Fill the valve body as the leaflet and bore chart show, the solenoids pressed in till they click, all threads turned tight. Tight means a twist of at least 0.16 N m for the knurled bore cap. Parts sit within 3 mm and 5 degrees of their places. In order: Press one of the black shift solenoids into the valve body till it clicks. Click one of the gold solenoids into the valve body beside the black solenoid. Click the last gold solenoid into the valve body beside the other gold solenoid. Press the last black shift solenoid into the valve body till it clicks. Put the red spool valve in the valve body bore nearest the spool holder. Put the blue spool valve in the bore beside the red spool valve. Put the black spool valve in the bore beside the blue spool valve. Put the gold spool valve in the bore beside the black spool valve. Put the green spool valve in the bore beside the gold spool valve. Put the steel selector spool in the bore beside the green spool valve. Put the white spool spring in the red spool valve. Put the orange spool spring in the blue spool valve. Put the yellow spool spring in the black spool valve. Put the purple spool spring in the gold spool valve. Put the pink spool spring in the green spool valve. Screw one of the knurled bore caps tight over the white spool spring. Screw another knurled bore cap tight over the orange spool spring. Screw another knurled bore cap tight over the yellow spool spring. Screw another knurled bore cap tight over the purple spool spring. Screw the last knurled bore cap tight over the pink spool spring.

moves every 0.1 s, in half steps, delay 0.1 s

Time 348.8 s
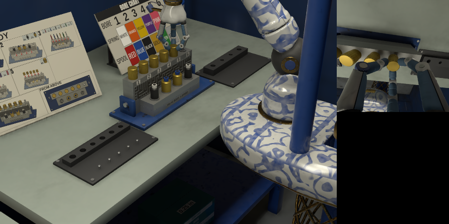C531 R503694677500600499591500542024t500481646i518511646m483510647e538596613

R498498500t500499500i500500499m499500500
R498498500t500499500i501500500m499500500
Rt500498500i501501500m499500500
Rt500498500i501501500m499500500
Rt500498500i501500499m499500499
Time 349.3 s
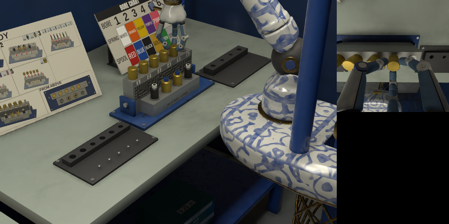C531 R503693677500600499593500538031t500477647i520513647m480512648e538596613

Ri501500499
Rm499499499
R500502500
R500504500t500503500i499498501m503498500
Rt500505500i497497501m505498500
Rt500505500i496497500m503500500
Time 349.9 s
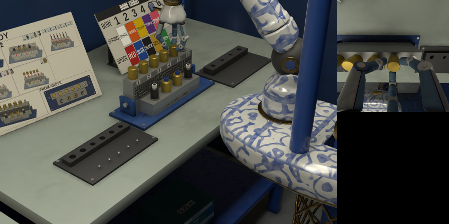C531 R503694677500600499593500538030t500478647i521512647m479511647e538596613

R500500500t500505500i499500499m500501499
Rt500505498i493496497m508496497
Rt500512494i483490491m518490491
Rt500514492i479488488m522487488
Ri480489489m521489489
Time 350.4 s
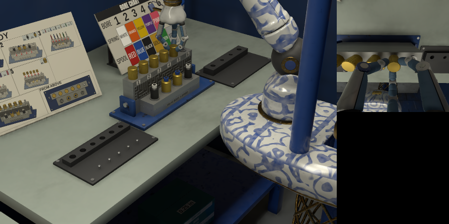C531 R503694677500600499593500538024t500482646i519510646m481510646e537596613

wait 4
R500496502
hold
Rt500514493i478490489m521489489
Rt500517491i476488486m524487486
Rt500519490i474487484m526486484
R500496500500504500500t500519489i473486483m528486483
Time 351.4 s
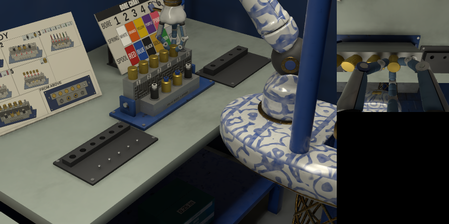C531 R503694677500600499593500538024t500482646i518510646m481509646e537596613

R500496500500516500500
R500496502500530502500
R500496500502538502500
R500496500502538500500
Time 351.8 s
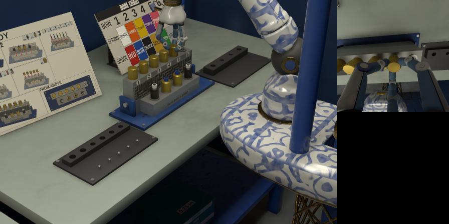C531 R503694677500600498596500526023t500483646i518510646m481509646e537596613

R500496500500538500500
R500496500500538500500
R500496500500538500500e488506490
R500496500500538502500
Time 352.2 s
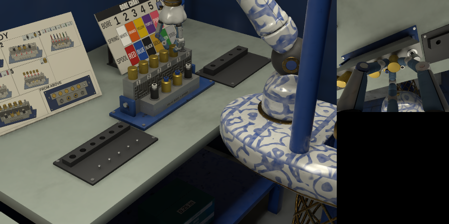C531 R503694678500600499600500493023t500483646i519509646m482510646e534598611

R502496500500536502500t500513494i478492489m520489489
R502496500500536500500i477493489m520487489
R502496500500538500500t500516492i473492486m521485487
R500496500500538500500t500518490i470491483m523484484
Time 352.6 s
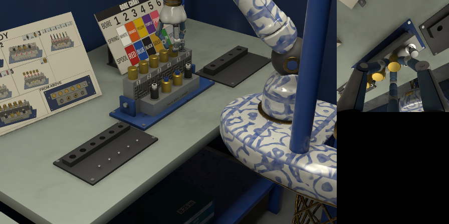C531 R503694678500600499594500465024t500483646i520508647m484511646e532598609

R500496500500538500500t500519490i468491482m524483484
R502496500500536500500i468492482m523482484
R502496498500528500500i468494483m522480484
R502496498500518500500
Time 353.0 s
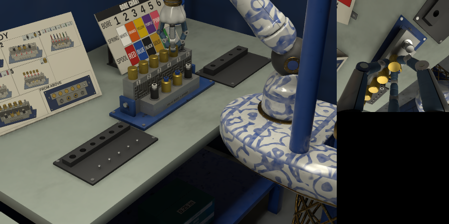C531 R503694678499600500581500442023t500483646i521506646m485513646e531600608

R502496498500514500500i467496482m521478483
R502496498498514500500i466497482m521477483
R502496498498514500500
R502496498500514500500
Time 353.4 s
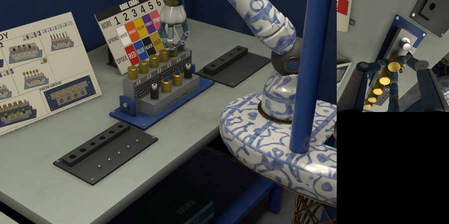C531 R503694678499600499574500433023t500483646i521506646m485513646e530600608

R500498498500494500500t501518490i466499482m520476483
hold
R500498498
R500498498500502500500t501518490i466499482m521476483
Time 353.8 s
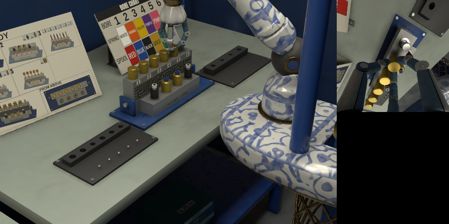C531 R503694678499600499576500435023t500483646i520507646m484512646e530600608

hold
Rt500510495i481499492m512489493
Rt500499500i500499500m501500500
Ri501500500m500501500
Rt500499500i501501500m499500500
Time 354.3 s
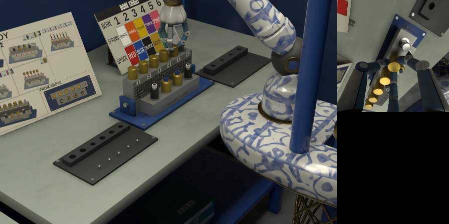C531 R503694678499600499575500434027t500481646i522507647m483513647e530600608

Rt500499500i500502500m498500500
Rt500498500i501502500m498501500
Rt500497499i501502499m498501499
Rt500498499i501502499
Rm499500500
hold
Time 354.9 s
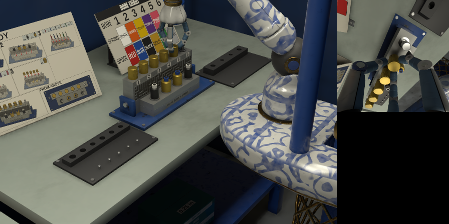C531 R503694678499600499575500434032t500478645i524510646m480514646e530600608

R500490500t500493501i504504500m494502500
R500474500t500486501i509508500m489505500
R504456498t500482501i513510501m485507500
R508442494t500486500m488506500
R518434488t500492500i506505500m492504500
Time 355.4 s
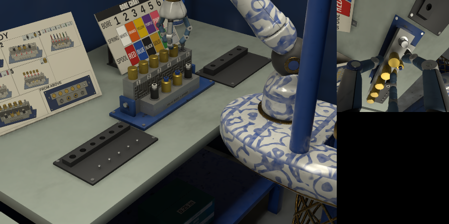C531 R503687677499600500575500434059t500462646i534518647m468519647e534597606

R532432476
R542436466
R548444462
R546456466
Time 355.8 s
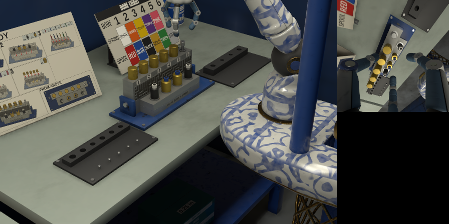C531 R510672672499600500575501434070t500457646i537521646m463522646e547588599

R534472474
R520484486
R508494494498500498500
hold
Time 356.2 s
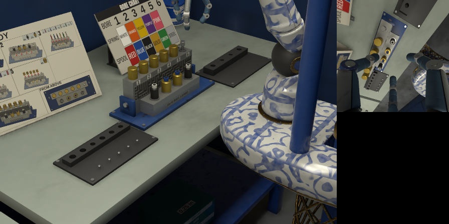C531 R517667667499600500575501434070t500457646i537521646m463522646e554584597

hold
hold
hold
hold
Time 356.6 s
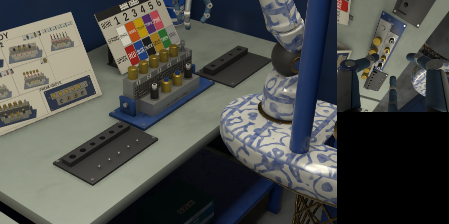C531 R517667667499600499575500434070t500457646i537521646m463522646e554585597

hold
hold
hold
hold
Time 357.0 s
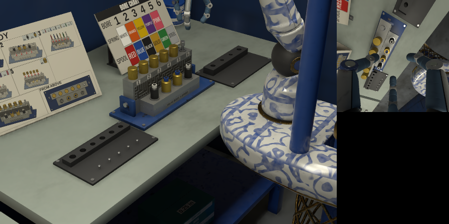C531 R517667667499600499575500434070t500457646i537521646m463522646e554585597

hold
hold
hold
hold
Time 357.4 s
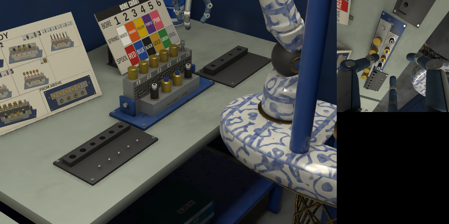C531 R517667667499600499575500434070t500457646i537521646m463522646e554585597

done
